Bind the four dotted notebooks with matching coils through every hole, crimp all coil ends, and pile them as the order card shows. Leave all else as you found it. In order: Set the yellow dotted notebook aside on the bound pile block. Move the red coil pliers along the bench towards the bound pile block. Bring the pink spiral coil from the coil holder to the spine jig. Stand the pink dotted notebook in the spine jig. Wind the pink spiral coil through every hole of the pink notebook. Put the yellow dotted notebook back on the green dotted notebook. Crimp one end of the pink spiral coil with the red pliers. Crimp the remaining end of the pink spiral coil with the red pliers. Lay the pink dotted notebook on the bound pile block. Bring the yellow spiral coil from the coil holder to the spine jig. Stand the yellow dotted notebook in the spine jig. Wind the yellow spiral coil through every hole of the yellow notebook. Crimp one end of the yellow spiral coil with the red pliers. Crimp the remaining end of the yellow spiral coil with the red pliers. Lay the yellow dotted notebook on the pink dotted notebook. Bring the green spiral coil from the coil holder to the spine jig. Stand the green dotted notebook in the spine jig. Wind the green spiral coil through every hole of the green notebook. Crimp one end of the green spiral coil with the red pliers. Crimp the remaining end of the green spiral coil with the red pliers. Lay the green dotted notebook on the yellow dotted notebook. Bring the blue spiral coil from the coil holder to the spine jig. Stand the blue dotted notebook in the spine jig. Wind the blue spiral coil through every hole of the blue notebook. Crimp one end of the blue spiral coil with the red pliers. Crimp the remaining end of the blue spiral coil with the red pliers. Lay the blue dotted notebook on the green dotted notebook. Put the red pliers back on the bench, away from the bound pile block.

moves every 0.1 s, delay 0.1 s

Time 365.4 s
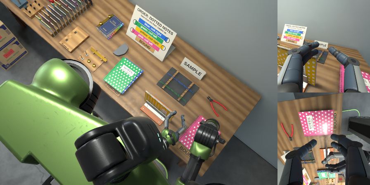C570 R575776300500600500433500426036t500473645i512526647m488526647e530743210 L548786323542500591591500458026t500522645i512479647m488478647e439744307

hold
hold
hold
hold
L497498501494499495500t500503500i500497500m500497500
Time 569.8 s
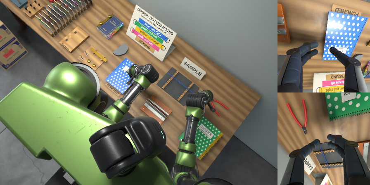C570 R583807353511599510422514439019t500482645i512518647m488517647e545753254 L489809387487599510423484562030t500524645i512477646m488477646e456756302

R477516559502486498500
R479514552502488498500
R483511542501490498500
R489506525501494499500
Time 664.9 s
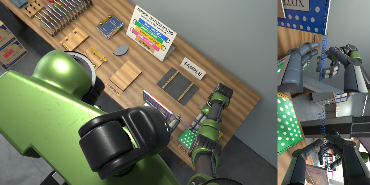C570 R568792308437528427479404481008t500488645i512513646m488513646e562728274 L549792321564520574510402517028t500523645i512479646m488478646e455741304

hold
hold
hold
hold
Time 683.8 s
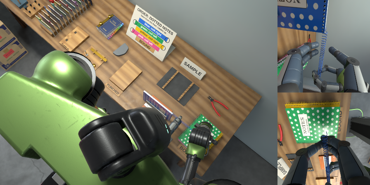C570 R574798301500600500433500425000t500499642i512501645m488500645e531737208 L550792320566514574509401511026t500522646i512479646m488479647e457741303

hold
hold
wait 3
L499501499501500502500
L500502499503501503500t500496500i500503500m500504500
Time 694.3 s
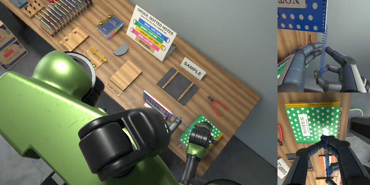C570 R574798301500600500433500425000t500500642i512500645m488500645e531737208 L550793319566514574512401508008t500512644i512488646m488488646e457741303

Rt500501500i500498499m500498499
Rt500495502i500502501m500502501 Lt500492497i500507497m500507497
Ri500502501m500502501 Lt500493497i500506497
Lt500494498i500505498m500506498
hold
L500499500495500505500
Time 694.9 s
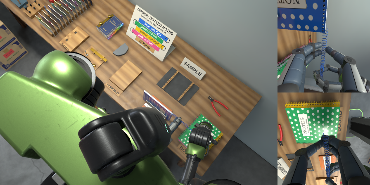C570 R574798301500600500433500425000t500496643i512502646m488502646e531737208 L550793319566514574512401508008t500513645i512488646m488488646e457741303

L500497501486499513500
Ri500502500m500502500 L500495502477499521500
L500494502470499526500t500494498m500506498
Rt500497500 L500493502467500529500
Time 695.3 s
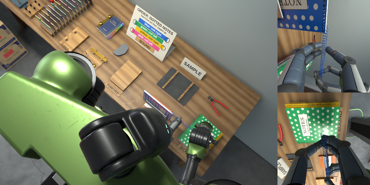C570 R574798301500600500433500425000t500496643i512503646m488503646e531737208 L550793320561536570526407524008t500513645i512488646m488488646e446740309

Rt500498500i500499500m500499500 L501493501466500530500i500504498
Rt500507497i500492497m500492497 L502493501466500530500
Rt500515492i500486493m500486493 L503494502466500530500t500495498m500505498
Rt500518490i500485492m500485492 L504495502466500530500
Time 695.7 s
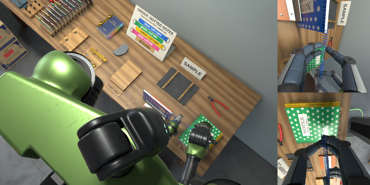C570 R574798301500600500433500425000t500497642i512501645m488501645e531737208 L550792320540578548554437557008t500513645i512488646m488488646e439739309

Ri500485492m500485492 L504496503466500530500t500494498
L504497503466501530500
L504498503466501530500m500506498
Rt500516491i500485492m500485492 L504499503466501530500t500493497i500505498
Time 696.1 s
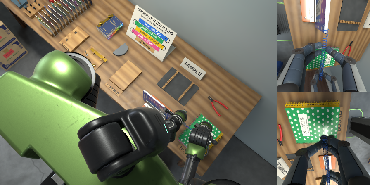C570 R574798301500600500433500425000t500499641i512500645m488500645e531737208 L550792321509599513567485573008t500513645i512488646m488488646e450740303

L504499503466501530500
L504500503466501531500
L504501504466500531500i500506498
Ri500486492m500486492 L504501504466500531500m500507498
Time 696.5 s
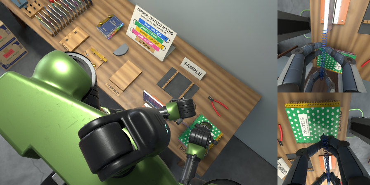C570 R574798301500600500433500425000t500499641i512500645m488500645e531737208 L551792321474593474564536568008t500512644i512487646m488488646e473739307

Ri500485492m500485492 L503502504466500530500m500507497
Ri500486492m500486492 L502503503467500529500i500507498
L501502503471500525500
L500502502476500522500
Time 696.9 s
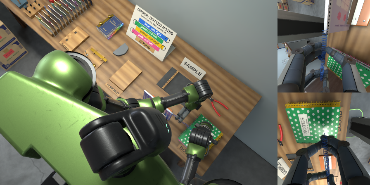C570 R574798301500600500433500425000t500500641i512500645m488500645e531737208 L552792322447562443543578545008t500512644i512487646m488488646e496731318

L499502501480500519500
L498501500486500513500
Lt500494498i500505498m500506498
Rt500514492i500487493m500487493 L498500499t500497499i500502499m500502499
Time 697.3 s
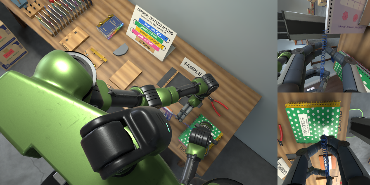C570 R574798301500600500433500425000t500500641i512500645m488500645e531737207 L552792322436535431525593525008t500513644i512488646m488488646e510721326

Rt500508496i500492496m500492496 Lt500501500i500499500m500499500
Rt500502499i500497498m500497498 L498500499500500500500t500502500i500498500m500498500
Rt500496502i500502501m500502501 Lt500503500i500497500m500497500
Rt500496502i500502501m500502501 Lt500504500i500496500m500496500
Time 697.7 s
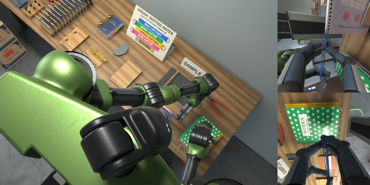C570 R574798301500600500433500425000t500498642i512501645m488501646e531737207 L552792322436534431525594524011t500515645i512486646m488487646e510721326

Rt500496501m500502500 Lt500506500i500494500m500493500
Ri500501500 Li500495500
Ri500501500 Li500496500
Rt500497501
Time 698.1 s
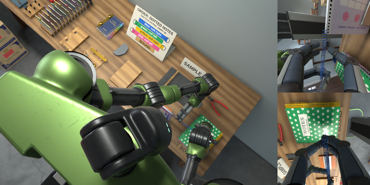C570 R574798301500600500433500425000t500496642i512502646m488502646e531737207 L552792322436534431524594524023t500520645i512481646m488481646e510721326

Lt500501500
Rm500502501
Ri500502500
Rt500497501
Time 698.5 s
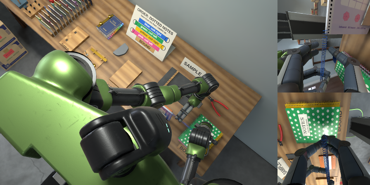C570 R574798301500600500433500425000t500496642i512503646m488503646e531737207 L552792322436534431524594524025t500522645i512479646m488479646e510721326

hold
hold
Rt500497501
hold
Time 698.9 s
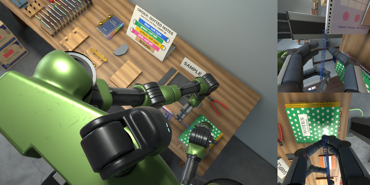C570 R574798301500600500433500425000t500495642i512504646m488503646e531737207 L552792322436534431524594524025t500522645i512479646m488479646e510721326

hold
L498499499
Rt500501500i500498500m500498499
Rt500510495i500491496m500491496
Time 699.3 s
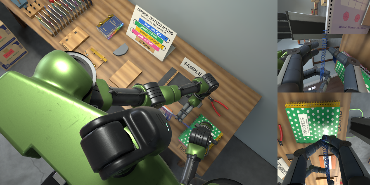C570 R574798301500600500433500425000t500494643i512504646m488504646e531737207 L552792322436534431524594524025t500522645i512479646m488479646e510721326

Rt500518490i500485492m500485492
Rt500515492i500488494m500488494
Rt500507497i500494497m500494497
Rt500499501i500499500m500499500
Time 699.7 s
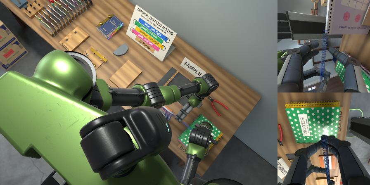C570 R574798301500600500433500425000t500498641i512502645m488502645e531737207 L551792322436534431524594524025t500522645i512479646m488479646e510721326

Rt500497501i500502500m500502500 L499499500503500497500
Rt500488502i500512502m500512502 L499498499509500492500
R499494499t500478502i500521502m500516501 L498496498516499486500
R498485499t500477502i500523501m500522501 L496495497522499480500
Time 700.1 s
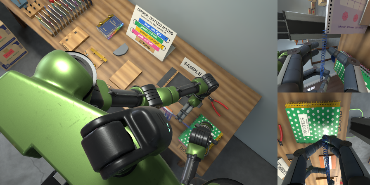C570 R574798301500600500433500425007t500487644i512511647m488510647e531737207 L552792322439544434531590532025t500522645i512479646m488479646e504726322

R498475499t500484501m500518500 L495493497527499476500
R498462500m500511500 L494493496531499471500
R499453500t500498501i500503500 L495492496535499468500
R499453500 L495492495537499466500
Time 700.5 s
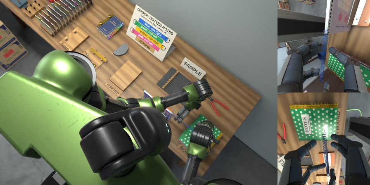C570 R574787301500600500433500425038t500471645i512527647m488527647e531737207 L551791322459580455554560559025t500522645i512479646m488479646e481737311

R499460500 L495492495538499466500
R499475500t500501500 L494494494538499465500
Ri500499500m500499500 L493495493539499465500
Rt500501500 L491497491539500465500
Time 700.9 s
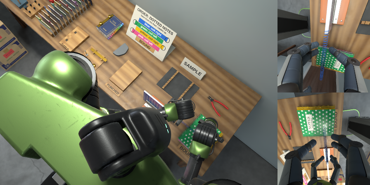C570 R574777301500600500433500425038t500472645i512527647m488527647e532738209 L550790321496600496566505575025t500522645i512479646m488479646e455741303

L490498489539501465500
L489500488539501465500
L490502488539502465500
L491502488540503467500
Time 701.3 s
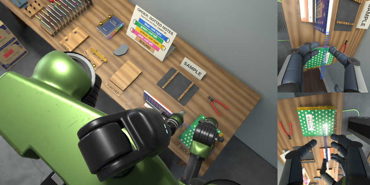C570 R574777301500600500433500425037t500472645i512526647m488526647e532738209 L547789319533586540557448564026t500522645i512479646m488479646e437738309

L493501489542505472500
L495499491543508487500
L497497494544509504500
L499495498542508520500
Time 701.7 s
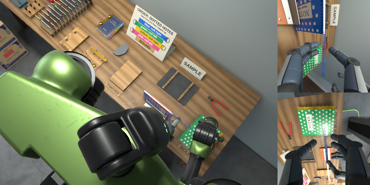C570 R574777301500600500433500425037t500472645i512526647m488526647e532738209 L546789317552549570547415525026t500522645i512479646m488479646e441739312

L499495501541506529500
L499495503539505534500
L499495504538505535500
L499495504538505536500
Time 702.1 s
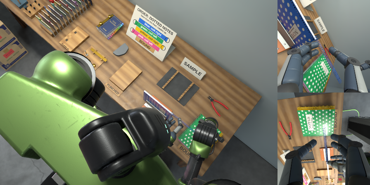C570 R574777301500600500433500425037t500472645i512526647m488526647e532738209 L545787318543530585575435485026t500522645i512479646m488479646e444739311

L499495504538505535500
L499496504537504534500
L499496505534504531500
L502499511526503524500
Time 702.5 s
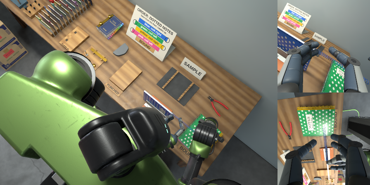C570 R574777301500600500433500425037t500472645i512526647m488526647e532738209 L545785320539508592591481463026t500522645i512479646m488479646e443739311

L505501517517502516500
L505502516508501508500
hold
L501501503
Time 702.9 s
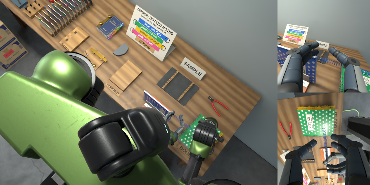C570 R574777301500600500433500425037t500472645i512526647m488526647e532738209 L547785324540500592592500460026t500522645i512479646m488479646e442739310

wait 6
L500499499
hold
hold
L501504501
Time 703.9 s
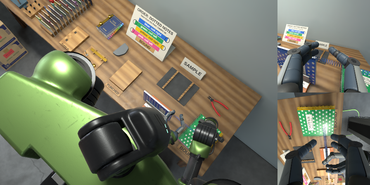C570 R574777301500600500433500425037t500472645i512526647m488526647e532738209 L547785324540500591591500460026t500522645i512479646m488479646e442739310

L503507504
L512506518
L521503533
L529500545
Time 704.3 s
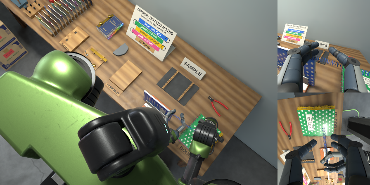C570 R574777301500600500433500425037t500472645i512526647m488526647e532738209 L550787329540500591591500460026t500522645i512479646m488479646e443740308

L530499547
L521496533
L509492513500501500500
L491493486
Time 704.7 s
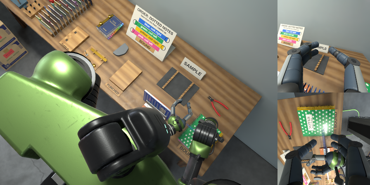C570 R574777301500600500433500425037t500472645i512526647m488526647e532738209 L558786341540500592592500460026t500522645i512479646m488479646e447740304

L477495466
L468500453
L467502452
L477505467
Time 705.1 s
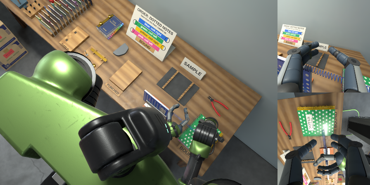C570 R574777301500600500433500425037t500472645i512526647m488526647e532738209 L550785329541500591591500459026t500522645i512479646m488479646e442739308

L491507487
L508506513
L522503533
L530500545
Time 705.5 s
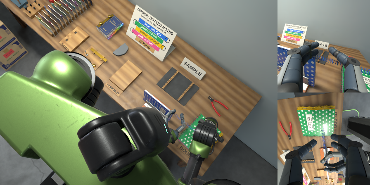C570 R574777301500600500433500425037t500472645i512526647m488526647e532738209 L550787329541500591591500459026t500522645i512479646m488479646e443740308

L530499547
L521496534
L508493514
L491493487
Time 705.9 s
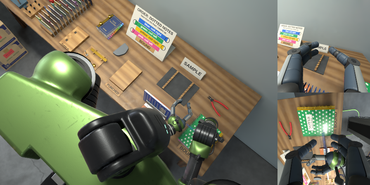C570 R574777301500600500433500425037t500472645i512526647m488526647e532738209 L558786341541500591591500459026t500522645i512479646m488479646e446740304

L477495466
L468499453
L467502452
L477506467
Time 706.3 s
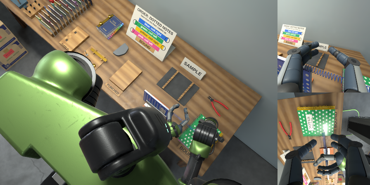C570 R574777301500600500433500425037t500472645i512526647m488526647e532738209 L550785329541500591591500459026t500522645i512479646m488479646e442739308

L491507487
L509505513
L522502533
L530500545
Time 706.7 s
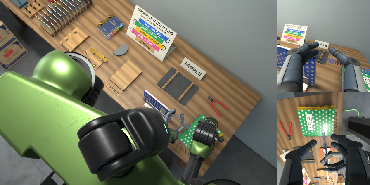C570 R574777301500600500433500425037t500472645i512526647m488526647e532738209 L550787329541500591591500459026t500522645i512479646m488479646e443740308

L530499547
L521496533
L508493514
L491493487
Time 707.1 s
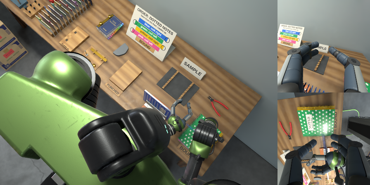C570 R574777301500600500433500425037t500472645i512526647m488526647e532738209 L558786341541500591591500459026t500522645i512479646m488479646e447740304

L477495466
L468499453
L467502452
L477506467
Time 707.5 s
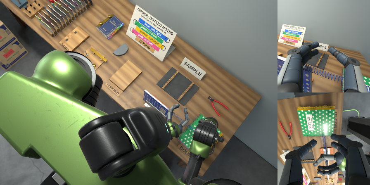C570 R574777301500600500433500425037t500472645i512526647m488526647e532738209 L550785329541500591591500459026t500522645i512479646m488479646e442739308

L491507487
L508506513
L522502533
L530500545
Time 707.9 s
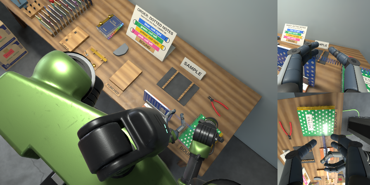C570 R574777301500600500433500425037t500472645i512526647m488526647e532738209 L550787329541500591591500459026t500522645i512479646m488479646e443740308

L530499547
L521496533
L508493514
L491493487
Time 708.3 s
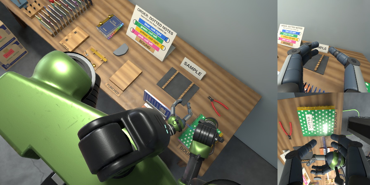C570 R574777301500600500433500425037t500472645i512526647m488526647e532738209 L558786341541500591591500459026t500522645i512479646m488479646e446740304

L477495466
L468499453
L467501452
L476502466
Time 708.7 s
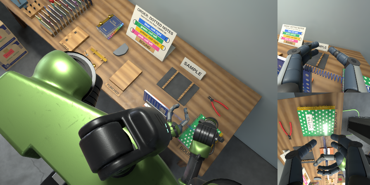C570 R574777301500600500433500425037t500472645i512526647m488526647e532738209 L550785329541500591591500459026t500522645i512479646m488479646e442739308

L487501481
hold
hold
hold
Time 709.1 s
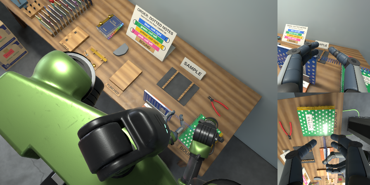C570 R574777301500600500433500425037t500472645i512526647m488526647e532738209 L547786324541500591591500459026t500522645i512479646m488479646e442739310

hold
hold
hold
hold
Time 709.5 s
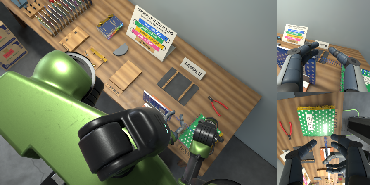C570 R574777301500600500433500425037t500472645i512526647m488526647e532738209 L547786324541500591591500459026t500522645i512479646m488479646e442739310

hold
hold
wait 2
L500503502
L502506506
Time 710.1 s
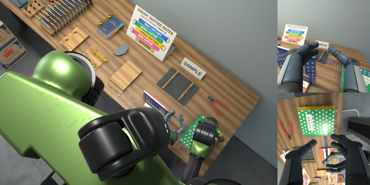C570 R574777301500600500433500425037t500472645i512526647m488526647e532738209 L547786324541500591591500459026t500522645i512479646m488479646e442739310

L511506519
L522503534
L530500545
L530499547
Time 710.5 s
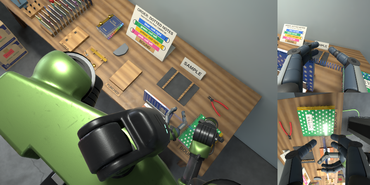C570 R574777301500600500433500425037t500472645i512526647m488526647e532738209 L553787333541500591591500459026t500522645i512479646m488479646e444740306

L521497534500500500500
L508494514
L491493487t500500501m500500501
L477495466
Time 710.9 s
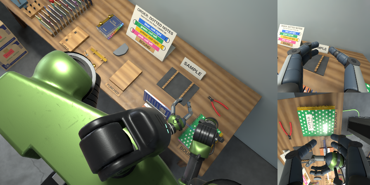C570 R574777301500600500433500425037t500472645i512526647m488526647e532738209 L557786340541500591591500459026t500522645i512479646m488479646e446740305

L468499453
L467502452
L477506467m500500499
L491507487
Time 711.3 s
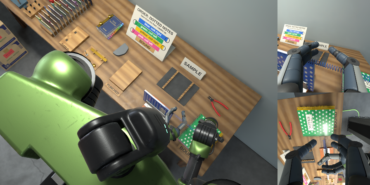C570 R574777301500600500433500425037t500472645i512526647m488526647e532738209 L548786326541500591591500459026t500522646i512479646m488479647e442739310

L509505513
L522502533
L530500545
L530499547
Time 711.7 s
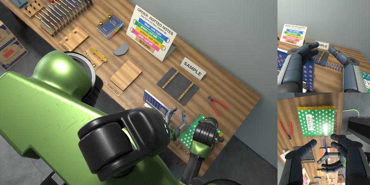C570 R574777301500600500433500425037t500472645i512526647m488526647e532738209 L553787333541500591591500459026t500522646i512479646m488479646e444740306

L521497534
L508493515m500501501
L491493487
L477495466
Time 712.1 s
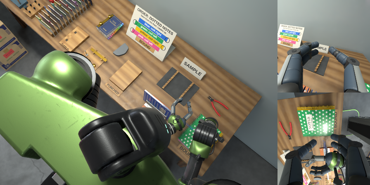C570 R574777301500600500433500425037t500472645i512526647m488526647e532738209 L557785341541500591591500459026t500522646i512479646m488479647e445740305

L468499452
L467502452m500500499
L477506467
L491507487
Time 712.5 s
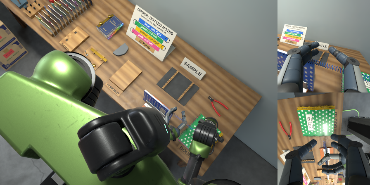C570 R574777301500600500433500425037t500472645i512526647m488526647e532738209 L547786326541500591591500459026t500522646i512479646m488480646e442739310

L509506513
L522503533
L530500545
L530499547
